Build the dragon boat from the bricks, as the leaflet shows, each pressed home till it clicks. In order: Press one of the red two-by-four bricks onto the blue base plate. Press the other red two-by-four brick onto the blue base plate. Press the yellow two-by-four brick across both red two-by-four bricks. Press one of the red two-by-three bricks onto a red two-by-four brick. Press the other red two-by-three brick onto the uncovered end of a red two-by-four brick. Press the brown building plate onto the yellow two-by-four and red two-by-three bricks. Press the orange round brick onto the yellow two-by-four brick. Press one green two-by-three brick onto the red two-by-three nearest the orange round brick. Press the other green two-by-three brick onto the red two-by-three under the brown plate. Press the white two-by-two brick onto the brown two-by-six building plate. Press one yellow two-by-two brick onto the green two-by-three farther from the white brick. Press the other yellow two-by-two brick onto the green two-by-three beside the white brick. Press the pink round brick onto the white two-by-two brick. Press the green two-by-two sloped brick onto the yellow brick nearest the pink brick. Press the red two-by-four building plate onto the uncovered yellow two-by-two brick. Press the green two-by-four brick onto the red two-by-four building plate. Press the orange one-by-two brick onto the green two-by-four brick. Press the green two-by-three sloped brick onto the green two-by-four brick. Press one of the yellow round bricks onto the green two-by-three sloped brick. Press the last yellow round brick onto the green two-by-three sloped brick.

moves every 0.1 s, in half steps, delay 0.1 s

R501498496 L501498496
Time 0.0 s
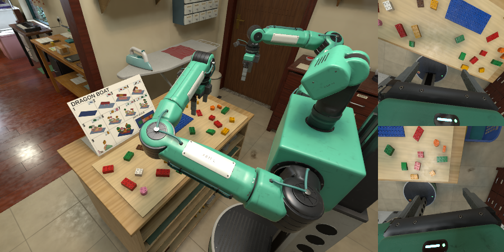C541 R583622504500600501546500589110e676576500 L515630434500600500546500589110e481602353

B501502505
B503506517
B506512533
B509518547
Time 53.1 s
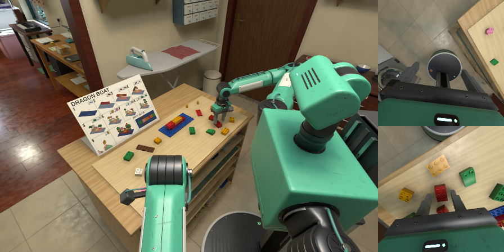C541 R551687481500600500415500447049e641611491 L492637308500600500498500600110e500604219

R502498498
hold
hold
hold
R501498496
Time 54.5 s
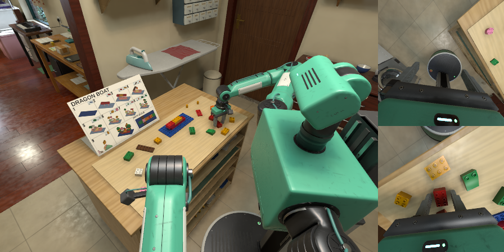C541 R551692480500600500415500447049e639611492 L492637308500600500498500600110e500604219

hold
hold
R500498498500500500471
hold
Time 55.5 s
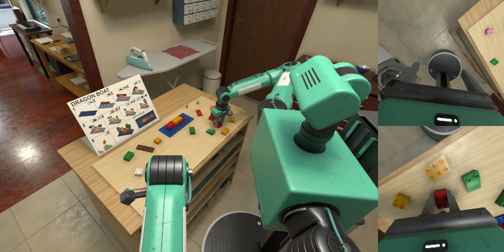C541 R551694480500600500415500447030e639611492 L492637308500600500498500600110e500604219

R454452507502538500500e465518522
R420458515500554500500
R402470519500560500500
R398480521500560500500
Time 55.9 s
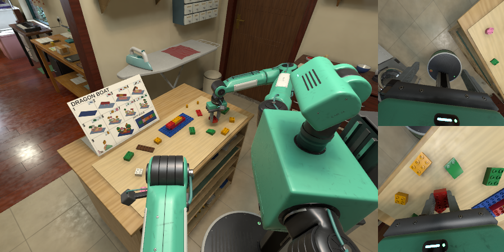C541 R541684482500600500404500473030e631614497 L492637308500600500498500600110e500605219

R398484519500560500500
R398484519502560500500
R398482519502562500500
R398484519502562500500
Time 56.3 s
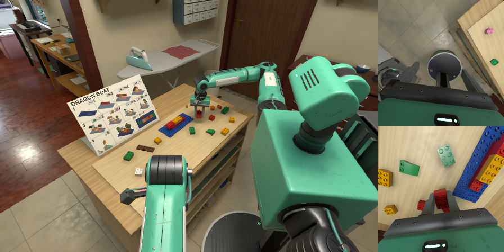C541 R517681487500600500402500519030e608617505 L492637308500600500499500600110e500604219

R407492518502556500500
R422504515502548502500e422508503
R456518508502530502500e453502503
R487530502502512500500e479502502
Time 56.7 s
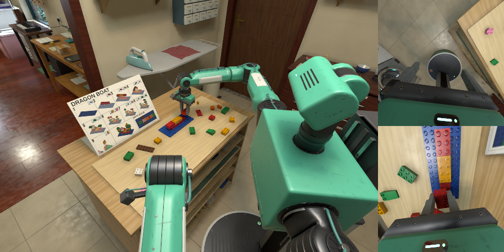C541 R496679491500600500419500559030e588620507 L492637308500600500499500600110e500604219

R501526496e492504500
R500516492e492504500
R499510494500500502500e492502500
R501506496e496500499
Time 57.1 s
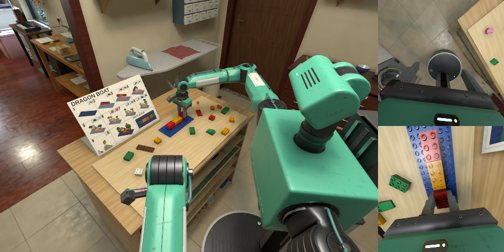C541 R494685491500600500422500563030e585620507 L492637308500600500498500600110e500604219

R502502498
hold
hold
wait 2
R502510498
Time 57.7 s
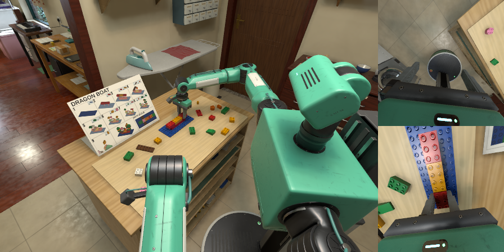C541 R494686491499600500422499563030e585620507 L492637308500600500498500600110e500604219

R502520498
R502520498
hold
hold
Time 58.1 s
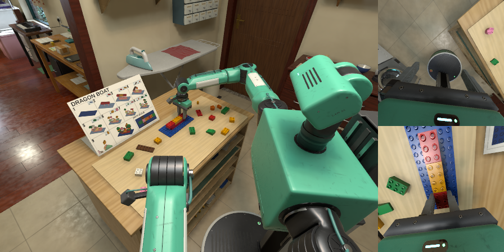C541 R494687491499600500422499563030e585620507 L492637308500600500498500600110e500604219

hold
R502508498
R502500498500500498514
hold
R502498498
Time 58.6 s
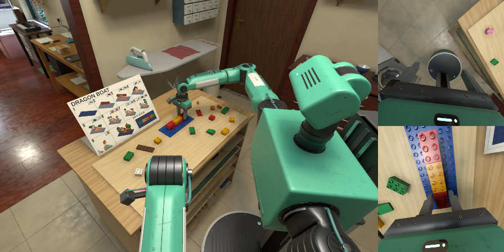C541 R494687491500600500422500563044e585621507 L492638308500600500498500600110e500604219

hold
R503492496
R500476498
R499456496500500500540
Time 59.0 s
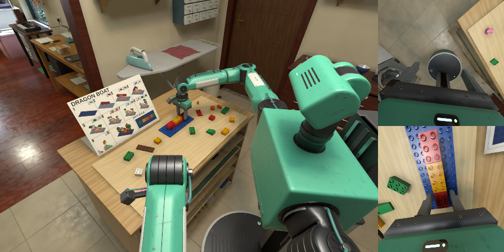C541 R494686491500600500422500563044e585621507 L492637308500600500498500600110e500604219

R488444479500496500540
R472448458500490500540
R454474436500486500534
R442498423500486500500e418504492
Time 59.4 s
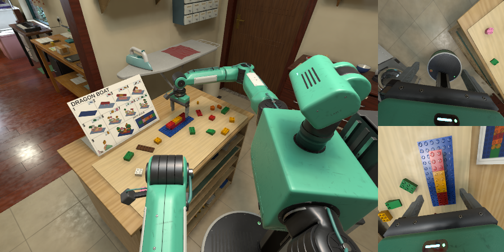C541 R489676485500600500419500559105e582620507 L492637308500600500498500600110e500604219

R441510419500484500500e413502487
R441510417500484500500
R441512417500484500500
R441512417500484502500
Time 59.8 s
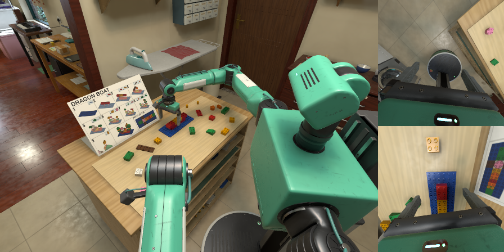C541 R475678467500600500413500549110e563621504 L492637308500600500498500600110e500604219

R441512419500484502500
R439510419500484500500e412508462
R439510417500484500500e411506456
R439512417500484502500e412506450
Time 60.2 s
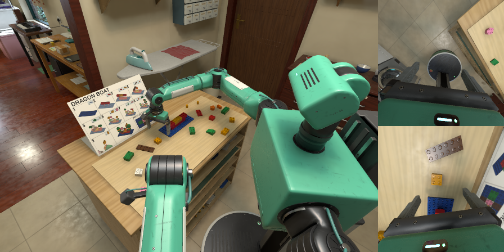C541 R461681449501600500407500538110e544624497 L492637308500600500498500600110e500604219

R441514419500484502500
R446516424500484502500
R464526446500488500500
R483532474500494500500
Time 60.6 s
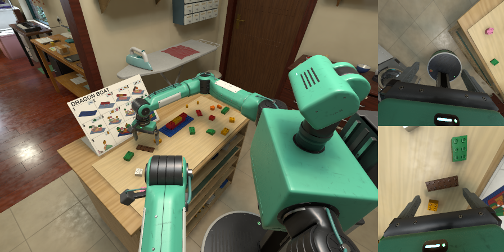C541 R448686432500600500403500526110e526625486 L492637308500600500498500600110e500604219

R494524491500498502500
R500510498
hold
hold
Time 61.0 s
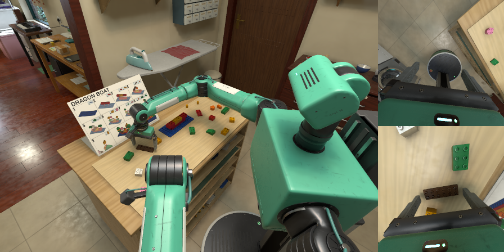C541 R447690430500600500403500525110e523628483 L492637308500600500498500600110e500604219

hold
R502504500
R502510500
R502516500
R502518500
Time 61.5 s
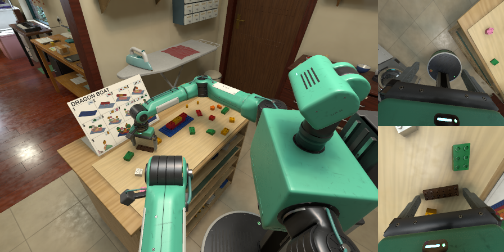C541 R447691430500600500403500525110e523629483 L492637308500600500498500600110e500604219

R502512500
R502506498
hold
hold
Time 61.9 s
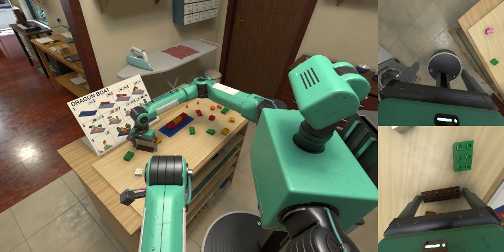C541 R447695430500600500403500525110e523630483 L492637308500600500498500600110e500604219

R500496500500500500475
hold
hold
hold
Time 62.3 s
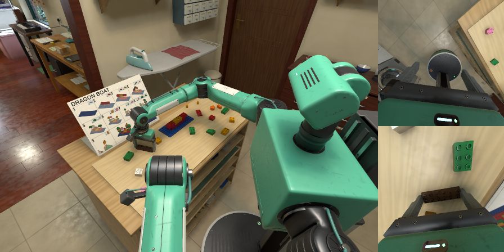C541 R447694430500600500403500525095e523630483 L492637308500600500498500600110e500604219

hold
hold
R504480501500502500500
R509460508500504500500
R526452532500510500500e524472523
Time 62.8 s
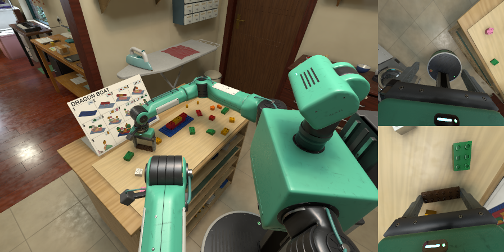C541 R447692430500600500403500526094e523630483 L492637308500600500498500600110e500604219

R544454556500514500500e549474540
R556464568500514500500
R561476575500516500500
R560484577500516500500
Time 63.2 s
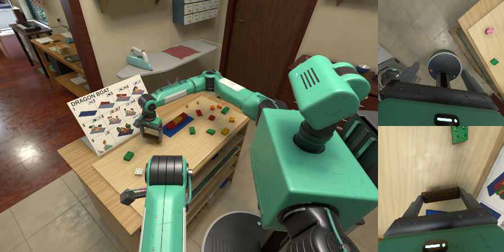C541 R457683443499600500406499535094e534625491 L492637308500600500498500600110e500604219

R560484577500516498500
R563484576500516498500
R563484576500514500500
R560482577500514500500
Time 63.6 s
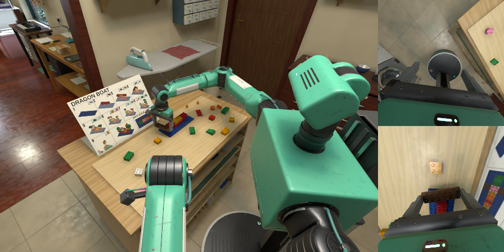C541 R470680460500600500412500547094e552623500 L492637308500600500498500600110e500604219

R560482577500516500500
R561482575500516498500
R561484573500516498500
R554492566500514500500
